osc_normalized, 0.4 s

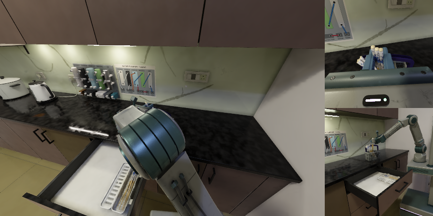R 595 275 1109, 89 -42 -15, -41 -91 8, 17. Base. Camera 13 157 1469, 84 5 -54, 7 -100 0

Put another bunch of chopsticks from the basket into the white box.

[-0.051, -0.016, 0.483, 0.027, 0.010, 0.005, 0.79, 0.000, 0.000, 0.000]
